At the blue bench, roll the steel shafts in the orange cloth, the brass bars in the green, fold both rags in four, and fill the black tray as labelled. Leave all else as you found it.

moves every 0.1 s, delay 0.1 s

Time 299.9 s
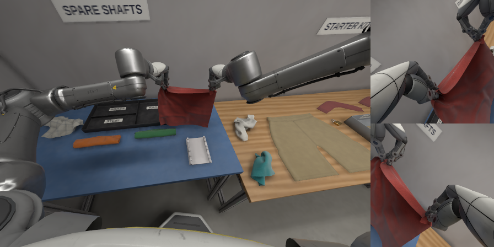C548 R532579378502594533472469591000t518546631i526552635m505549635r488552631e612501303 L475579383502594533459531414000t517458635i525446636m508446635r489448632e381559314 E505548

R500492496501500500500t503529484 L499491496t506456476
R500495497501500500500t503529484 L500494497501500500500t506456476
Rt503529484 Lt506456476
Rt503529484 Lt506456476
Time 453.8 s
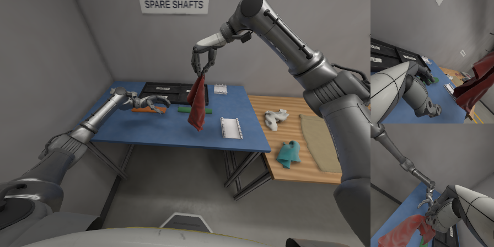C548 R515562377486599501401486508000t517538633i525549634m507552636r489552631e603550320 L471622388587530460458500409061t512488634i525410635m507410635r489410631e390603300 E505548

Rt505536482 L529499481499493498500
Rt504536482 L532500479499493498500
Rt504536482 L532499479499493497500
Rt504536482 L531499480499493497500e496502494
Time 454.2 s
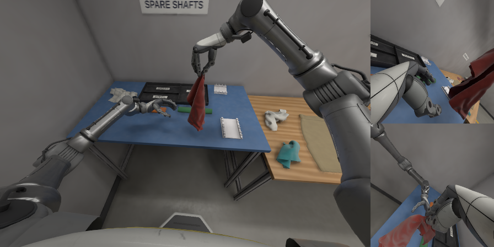C548 R515562377486599501401486508000t517538633i525549634m507552636r489552631e603550321 L483622382591528468467500406061t512488634i525410635m507410635r489410631e387607295 E505548

Rt505536482 L529500482500494498500
Rt505536482 L526500485500495499500
Rt504536482 L523502488500497499500
Rt504536482 L521502491
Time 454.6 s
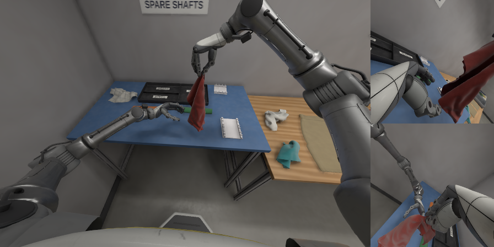C548 R515562377486599501401486508000t517538633i525549634m507552636r489552631e603550321 L495622376594525475475500403061t512488634i525410635m507410635r489410631e386606295 E505548

Rt504536482 L520503493
Rt504536482 L518503494
Rt504536482 L517503494
Rt504536482 L516503494
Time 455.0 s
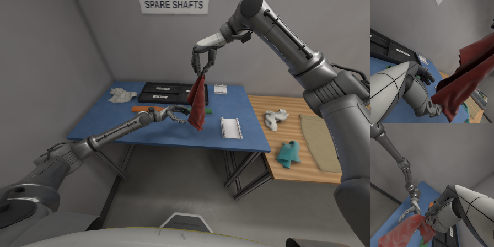C548 R515562377486599501401486508000t517538633i525549634m507552636r489552631e603550321 L502624374594525476475500403061t512488634i525410635m507410635r489410631e389607296 E505548

Rt504536482 L514503494
Rt504536482 L510501496
Rt504536482 L507500497
Rt504536482
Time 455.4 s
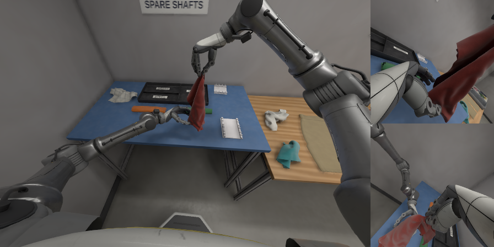C548 R515562377486599501401486508000t517538633i525549634m507552636r489552631e603550321 L507625372594525476475500403061t512488634i525410635m507410635r489410631e392610296 E505548

Rt504536482
Rt504536482
Rt504536482
Rt504536482 Lt500498500i500501500m500501500r500501500
Rt504536482 Lt501495500i500505500m500505500r500505500
Rt504536482
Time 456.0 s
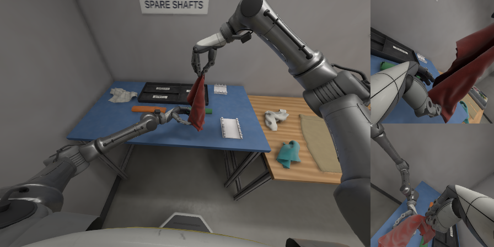C548 R515562377486599501401486508000t517538633i525549634m507552636r489552631e603550321 L507626372594525476475500403058t513486634i525412635m507412635r489412631e392610296 E505548

Rt504536482 Lt501496500i500505500m500505500r500505500
Rt504536482 Lt501496500i500505500m500505500r500505500
Rt504536482 Li500505500m500505500r500505500
Rt504536482 Lt501496500i500505500m500505500r500505500
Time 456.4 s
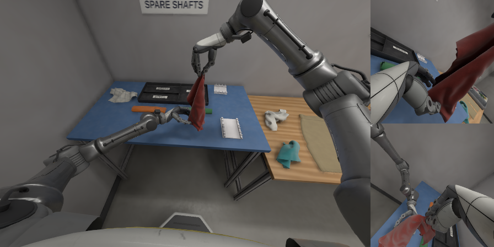C548 R515562377486599501401486508000t517538633i525549634m507552636r489552631e603550321 L507626372594525476475500403046t513481634i525419635m507419635r489419631e392610296 E505548

Rt504536482 Lt501496500i500505500m500505500r500505500
Rt504536482 Lt501496500i500505500m500505500r500504500
Rt504536482 Lt501496500i500505500m500505500r500504500
Rt504536482 Lt501496500i500505500m500505500r500504500
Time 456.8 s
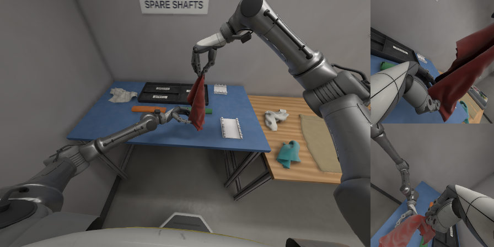C548 R515562377486599501401486508000t517538633i525549634m507552636r489552631e603550321 L507626372594525476475500403035t514476634i525425635m507425635r489424631e392610296 E505548

Rt504536482 Lt501496500i500505500m500505500r500504500
Rt504536482 Lt501496500i500505500m500505500r500504500
Rt504536482 Lt501496500i500505500m500505500r500504500
Rt504536482 Lt501496500i500505500m500505500r500504500
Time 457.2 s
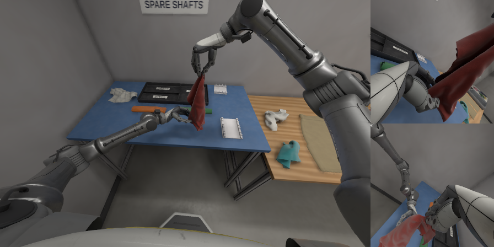C548 R515562377486599501401486508000t517538633i525549634m507552636r489552631e603550321 L507626372594525476475500403024t515471634i525431635m507431635r489429631e392610296 E505548

Rt504536482 Lt501496500i500505500m500505500r500504500
Rt504536482 Lt501496500i500505500m500505500r500504500
Rt504536482 Lt501496500i500505500m500505500r500504500
Rt504536482 Lt501496500i500506500m500505500r500504500
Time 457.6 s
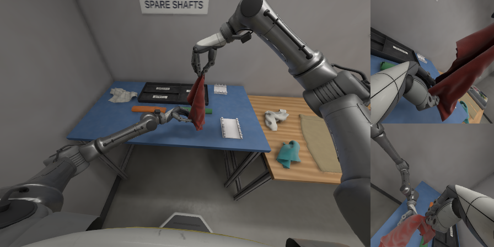C548 R515562377486599501401486508000t517538633i525549634m507552636r489552631e603550321 L507626372594525476475500403013t516467634i525438636m507438635r489434631e392610296 E505548

Rt504536482 Lt501496500i500506500m500505500r500504500
Rt504536482 Lt501496501i500506500m500505500r500504500
Rt504536482 Lt501496501i500506500m500505500r500504500
Rt504536482 Lt501495500i500506499m500506500r500504500
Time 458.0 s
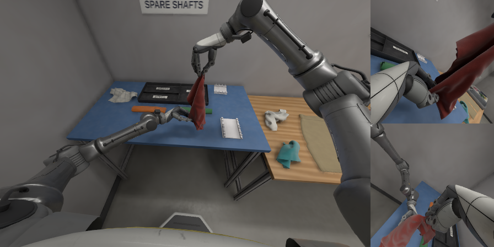C548 R515562377486599501401486508000t517538633i525549634m507552636r489552631e603550321 L507626372594525476475500403003t516462635i525444636m507443636r489439631e392610296 E505548

Rt504536482 Lt501494500m500505500r500505500
Rt504536482 Lt501492499r500505500
Rt504536482 Lt501490497i498505498m500504498r500506500
Rt504536482 Lt503474490i496514494m499510495r500505500
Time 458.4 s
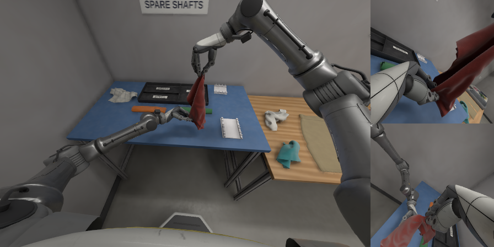C548 R515562377486599501401486508000t517538633i525549634m507552636r489552631e603550321 L507626372594525476475500403000t517461636i526446636m507446637r489446631e392610296 E505548

Rt504536482 Lt505461481i493521490m498514492
Rt504536482 Lt506456477i491523488m498515491
Rt504536482 Lt506457477i491520489
Rt504536482 Lt506458477i492521489
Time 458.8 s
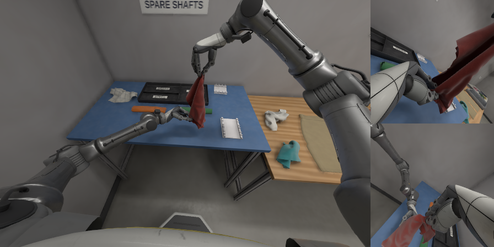C548 R515562377486599501401486508000t517538633i525550634m507552636r489552631e603550321 L507626372594525476475500403000t517458635i527448635m507446637r489449631e392610296 E505548

Rt504536482 Lt506458477
Rt504536482 Lt506459478i492523488
Rt504536482 Lt506459478
Rt504536482 Lt506459478
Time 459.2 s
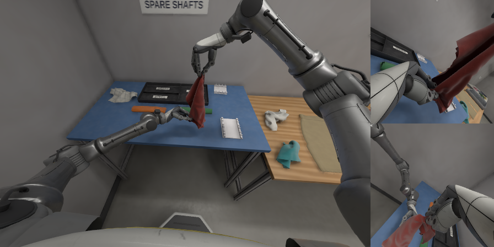C548 R515562377486599501401486508000t517538633i525550634m507552636r489552631e603550321 L507626372594525476475500403000t517458635i526447635m507446636r489449631e392610296 E505548

Rt504536482 Lt506459478
Rt504536482 Lt506459478
Rt504536482 Lt506459478
Rt504536482 Lt506459478
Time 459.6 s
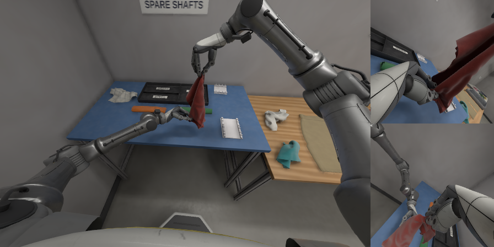C548 R515562377486599501401486508000t517538633i525550634m507552636r489552631e603550321 L507626372594525476475500403000t517458635i526447635m507446636r489449631e392610296 E505548

Rt504536482 Lt506459478
Rt504536482 Lt506459478
Rt504536482 Lt506459478
Rt504536482 Lt506459478
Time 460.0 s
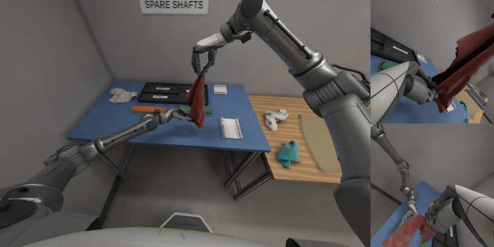C548 R515562377486599501401486508000t517538633i525550634m507552636r489552631e603550321 L507626372594525476475500403000t517458635i526447635m507446636r489449631e392610296 E505548

Rt504536482 Lt506459478
Rt504536482 Lt506459478
Rt504536482 Lt506459478
Rt504536482 Lt506459478
Rt504536482 Lt506459478
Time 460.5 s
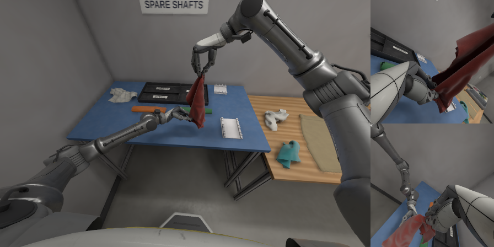C548 R515562377486599501401486508000t517538633i525550634m507552636r489552631e603550321 L507626372594525476475500403000t517458635i526447635m507446636r489449631e392610296 E505548

Rt504536482 Lt506459478
Rt504536482 Lt506459478
Rt504536482 Lt506459478
Rt504536482 Lt506459478
Rt504536482 Lt506459478
Rt504536482 Lt506459478
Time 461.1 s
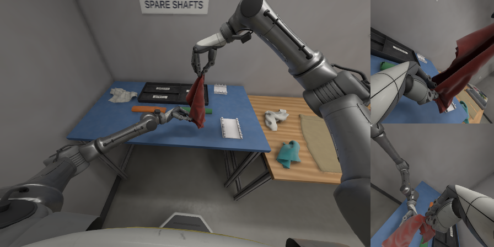C548 R515562377486599501401486508000t517538633i525550634m507552636r489552631e603550321 L507626372594525476475500403000t517458635i526447635m507446636r489449631e392610296 E505548

Rt504536482 Lt506459478
Rt504536482 Lt506459478
R501500498t504536482 L500499498t506459478
R501500498500501500500t504536482 L498498499500500501500t506459478
R502501497500503499500t504536482 L496497499501500503500t506459478
R503502495500505499500t504536482 L494496500502500505500t506459478
R505503494500507500500t504536482 L491496500502500506500t506459478
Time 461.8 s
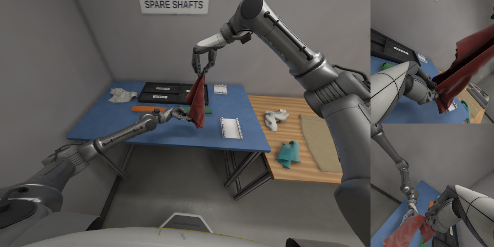C548 R515563376487599502402487511000t517538633i525550634m507552636r489552631e605551320 L506625373593528476475500403000t517458635i526447635m507446636r489449631e391609296 E505548

R506504494500508500500t504536482e511501494 L489494500502500507500t506459478
R507506494500510500500t504536482 L487493501503500509500t506459478
R507507493500511500500t505536482 L485493501504501510500t506459478
R508508492500512500500t505536482 L484493501504501511500t506459478
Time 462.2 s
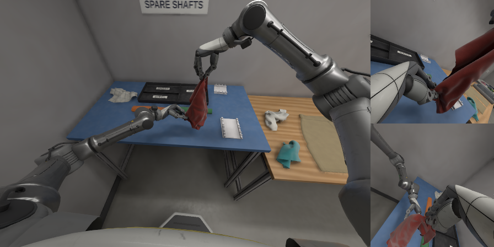C548 R518565375487599503404487523000t517538633i525550634m507552636r489552631e609551317 L501624373589539477475501403000t517458635i526447635m507447636r489449631e388607296 E505548

R508508492500513500500t505536482 L483493501504501512500t506459478
R508509493500513499500t505536482 L483491500504501512500t506459478
R508510494500513499500t504536482 L483490500504501512500t506460478
R508510495500513500500t504536482 L482490499504501512500t506460478
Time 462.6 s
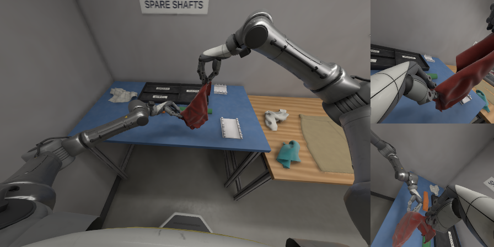C548 R521569372489599505410488542000t517538633i525550634m507552636r489552631e617553313 L492621374580556479473502404000t517457635i526447635m507447636r489449631e382598297 E505548

R508510495500513500500t504536482 L483490499505501511500t506460478
R508511495499513499500t504536482 L484490499505501511500t506460478
R507512496500513499500t504536482 L484489498504501512500t506460478
R507512496500513500500t504536482 L484488498504501512500t505460478
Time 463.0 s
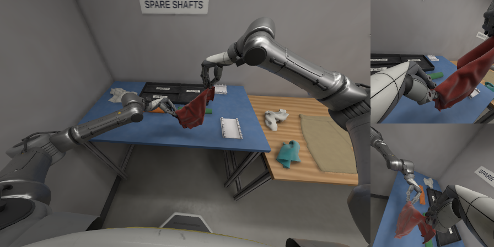C548 R524574371491599507420489558000t517538633i525549634m507552636r489552631e620556310 L485618374570569482472503404000t517457635i526447635m507447636r489449631e377591298 E505548

R506513496500513500500t504536482 L485488498505501512500t505460478
R505514496500513499500t504536482 L487488498505501511500t505460478
R505515497500513499500t504536482 L487487498505501511500t505460478
R504515497499513499500t504536482 L487486498505501512500t505460478e495478506
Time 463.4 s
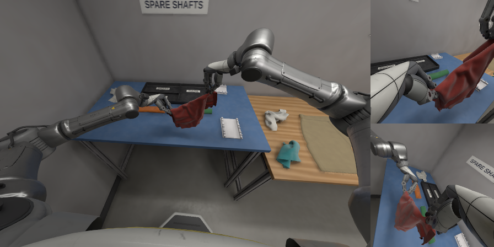C548 R527580370493599508432489572000t517538633i525550634m507552636r489552631e622560308 L478614374558581486470505405000t517457635i526447635m507447636r489449631e374584298 E505548

R503515496499513500500t504536482 L489486498505501512500t505460478
R502516496500513500500t504536482 L490485498505501512500t505460478
R502516497500513499500t504536482 L491485497505501511500t505460478
R501516497500513499500t504536482 L491485497505501511500t505460478
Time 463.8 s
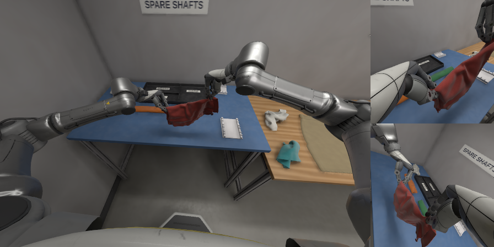C548 R528587370494600508446490584000t517538633i525550634m507552636r489552631e621565307 L473609374543590492469506405000t517457635i526447635m507447636r489449631e372576300 E505548

R500516497500513499500t504536482 L492486497505502511500t505460478
R499516497500513500500t504536482 L493486497505502512500t505460478
R499515497500512500500t504536482 L494485497505501511500t505460478
R498515497499511499500t504536482 L495487498505501510500t505460478
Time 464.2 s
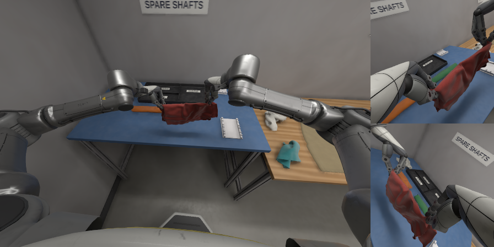C548 R527594369496600509463491592000t517538633i525550634m507552636r489552631e619571308 L469604373528596497466508406000t517457635i526447635m507447636r489449631e372570302 E505548

R498512497500510499500t504536482 L496488498504501508500t505460478
R498509498500508500500t504536482 L497491498503501507500t505460478
R499508498500506500500t504536482 L498493498503501506500t505460478
R500505498500504499500t504536482 L499495498t505460478
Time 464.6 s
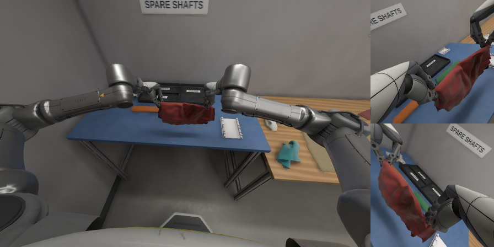C548 R527598368497600508473491596000t517538633i525550634m507552636r489552631e616574309 L467600373519598501464508407000t517457635i526447635m507447636r489449631e372567303 E505548

R500503498500503499500t504536482 L500495498501500502500t505460478
Rt504536482 Lt505460478
Rt504536482 L500498498500500501500t505460478
R501500499t504536482 Lt505460478
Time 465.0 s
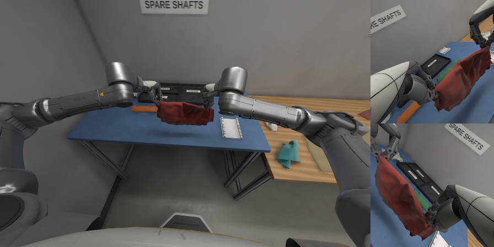C548 R527599368498600508476492597000t517538633i525550634m507552636r489552631e615575310 L467599373516599503464508407000t517457635i526447635m507447636r489449631e372565304 E505548

Rt504536482 Lt505460478
Rt504536482 Lt505460478
Rt504536482 Lt505460478
Rt504536482 Lt505460478
